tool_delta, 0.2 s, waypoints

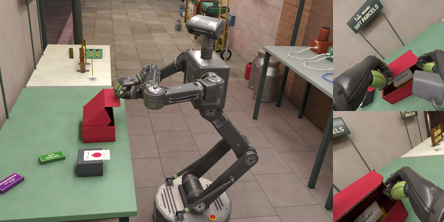R -291 834 1756, -75 40 -52, -63 -20 75, 5, tips 16 37 125, 22 59 127, 4 55 124, -12 56 121, -28 52 110. L -206 755 1653, -39 92 -4, 91 39 16, 3, tips 15 -39 124, 21 -57 126, 4 -57 126, -13 -57 122, -28 -59 109. Base. Camera 964, 3 45 89, 100 -6 0

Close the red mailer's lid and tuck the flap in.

R498500498500500500502t500498500i500502500m500503500r500503500l500503500 L500505500500500500501t500502500i500500500m500501499r500500500l500500500 B500500500
